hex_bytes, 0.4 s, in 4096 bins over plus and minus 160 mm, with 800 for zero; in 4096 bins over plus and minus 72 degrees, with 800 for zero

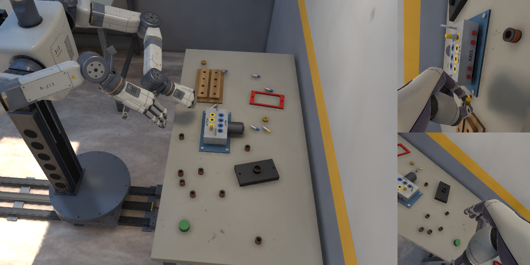R -159 772 692, 0 100 0, 100 0 -8, 96, tips 15 -12 123, 21 106 124, 4 106 125, -13 107 122, -28 104 102. L -32 1078 1038, 32 80 50, -84 -1 55, 0, tips 15 -36 125, 16 -58 126, 7 -44 66, -10 -41 59, -21 -41 53. Base. Camera 1144, 0 77 63, 100 0 0

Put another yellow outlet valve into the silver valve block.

80080080080080080000080080080080080080080080080080080080080080080076E74B6DF80F9D780CFFF800800800800800800800800800800800800800800800800800800
